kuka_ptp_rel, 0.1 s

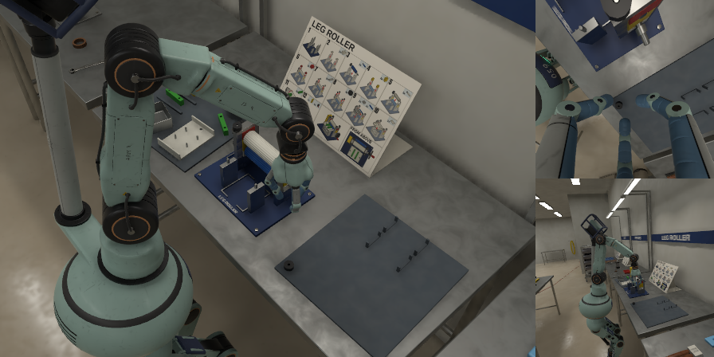R joints 29 -2 123 5 51 28, 300 -164 1031, 0 0 -100, 50 -87 0, 37, tips 0 -27 146, 23 13 146, -23 14 146. Torso joints 257. Base. Camera -294 -781 2076, 43 50 -75, 76 -65 0

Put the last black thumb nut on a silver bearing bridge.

PTP_REL {A1 2.69, A2 1.62, A3 1.62, A4 1.15, A5 -2.76, A6 -11.74}
GRIP(37.1)
